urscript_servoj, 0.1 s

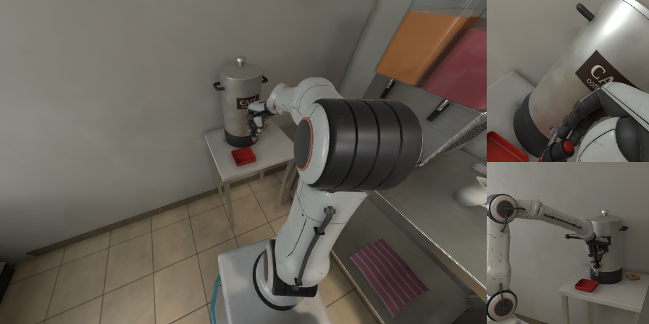R joints 19 4 111 30 31 -62, 657 -114 189, 15 -3 -99, 98 11 15, 34, tips 21 39 177, 33 94 178, 9 94 178, -14 57 94, -31 55 85. Torso joints 407. Base. Camera 17 134 692, 64 -19 -74, -28 -96 0
servoj([0.3238, 0.0679, 1.9417, 0.5240, 0.5323, -1.0844])
rq_move(191)
set_thumb([0.021, 0.039, 0.177])
set_index([0.033, 0.094, 0.178])
set_middle([0.009, 0.094, 0.178])
set_ring([-0.014, 0.057, 0.094])
set_little([-0.031, 0.055, 0.085])
set_torso([0.407])
set_base([0.000, 0.000, 0.0000])

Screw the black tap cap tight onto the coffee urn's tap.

servoj([0.3689, 0.1151, 1.8771, 0.6091, 0.7134, -1.4786])
rq_move(192)
set_thumb([0.022, 0.039, 0.177])
set_index([0.034, 0.095, 0.178])
set_middle([0.009, 0.095, 0.178])
set_ring([-0.015, 0.057, 0.093])
set_little([-0.030, 0.055, 0.085])
set_base([0.000, 0.000, -0.0002])
